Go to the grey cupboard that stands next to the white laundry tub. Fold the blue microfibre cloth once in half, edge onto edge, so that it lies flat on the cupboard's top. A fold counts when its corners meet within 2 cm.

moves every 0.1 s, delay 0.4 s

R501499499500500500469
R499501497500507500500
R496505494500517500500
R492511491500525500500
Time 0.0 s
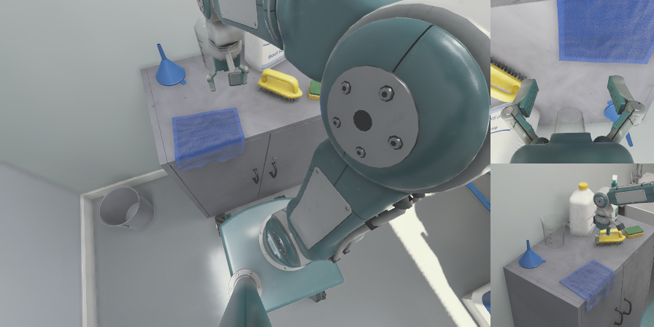C564 R489595349501600499405500470070

R490519488500529501500
R490524488500530501500
R491525489500532500500
R492525490500533500500
R493526490500533501500
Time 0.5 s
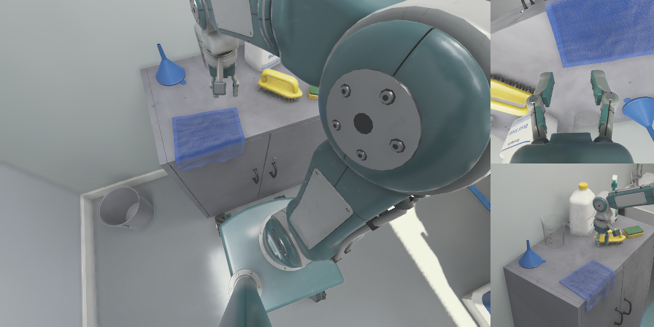C564 R486601345500600499400500504039

R494527492500534501500
R495527493500534500500
R496528494501533500500
R497528495501531501500
R498525496500529501500
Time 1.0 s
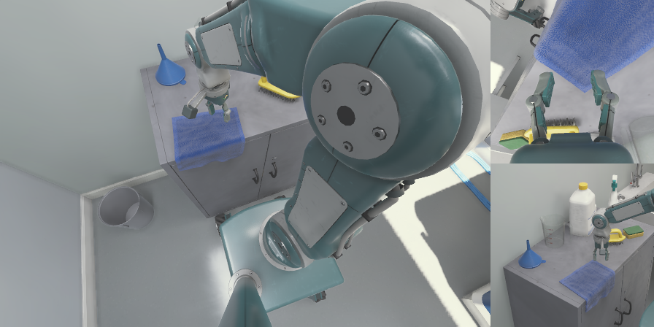C564 R481616340500600499422501562039

R499520498500528500500
R500514499500521500500
R501509499500512501500
R501504499
R502500499500501500500
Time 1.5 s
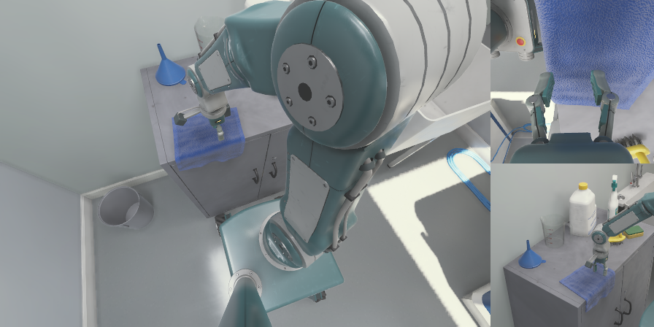C564 R479631338500600500469500595039

hold
R501498500
hold
hold
hold
R502497499
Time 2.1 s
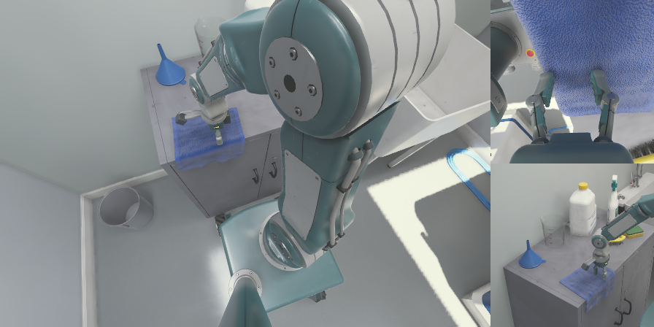C564 R479634338500600500480500598039

hold
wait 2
R502500499
R501502499
R501504500
R501504500
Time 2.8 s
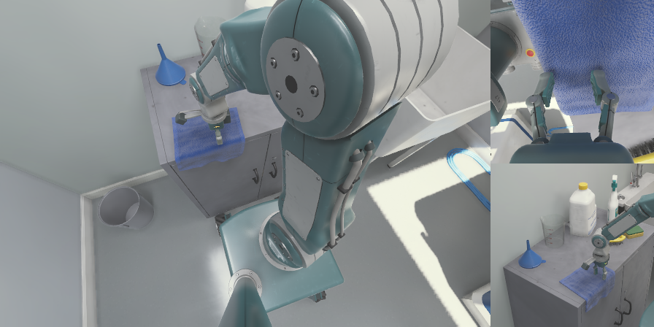C564 R479634338500600500480500598039

R501504500
R501504500
R501504499
R501498499
hold
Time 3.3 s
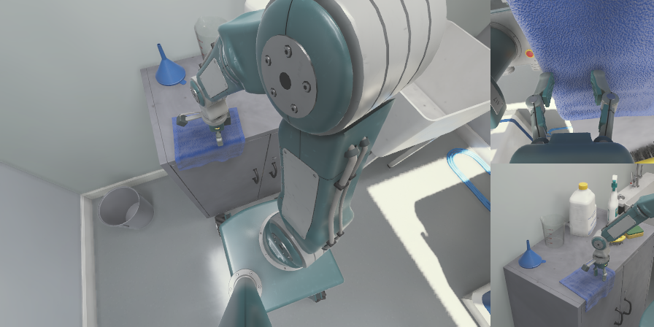C564 R479636338500600500480500598039

hold
hold
hold
hold
R500500507
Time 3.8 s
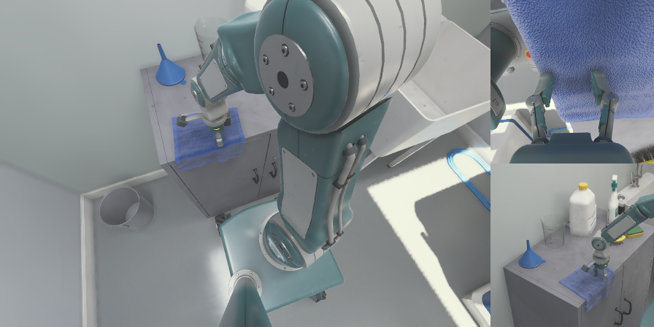C564 R479636338500600500480500598039

R498500515
R496500525
R495500533
R494499537
R494499537
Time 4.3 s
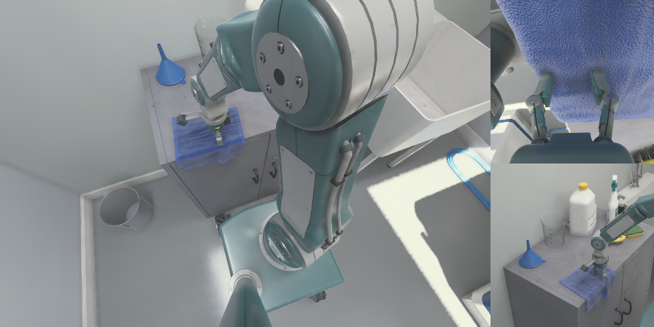C564 R478637341500600500480500598039

R495500532
R497498524
R500491512
R506485498501499500490
R522481481501496500479
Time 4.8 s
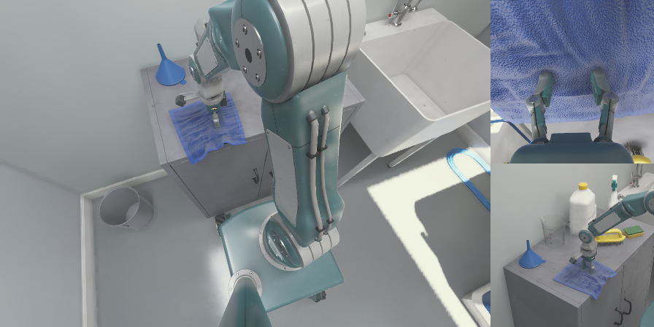C564 R475637359500600499480501598039

R538482466500492500500
R545487458500491500500
R546494457500491500500
R536499466500492500500
R524501478500495500500
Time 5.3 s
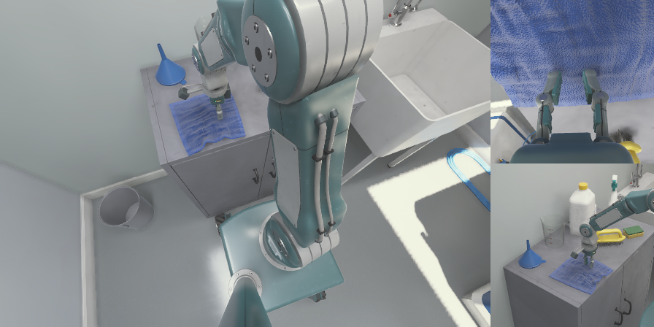C564 R483630355500600500474500596018

R512501489
hold
hold
hold
R494504502500504500500
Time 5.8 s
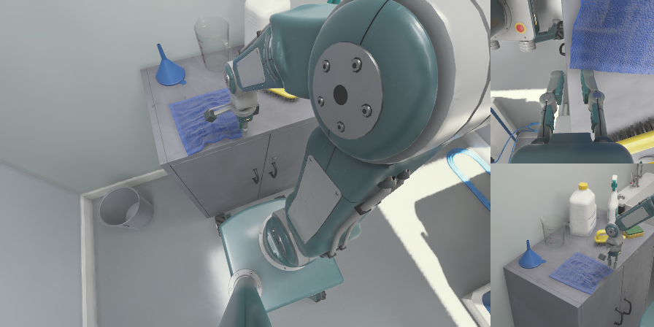C564 R499629340499600500463500593018

R488509504500509500500
R490511503500511499500
R495510501500510500500
R498509500500506500500
R500507500500502500493
R501503501
